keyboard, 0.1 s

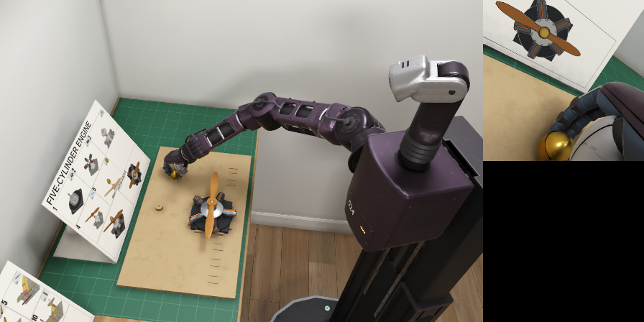R -174 1152 1002, 0 100 0, -86 0 50, 23, tips 13 20 105, 20 56 105, 5 55 105, -8 34 50, -18 33 45. Base. Camera 1179, 4 73 68, 100 -5 0

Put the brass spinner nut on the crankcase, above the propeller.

> r8 x15 thumb 0 1 0 little 0 0 -1
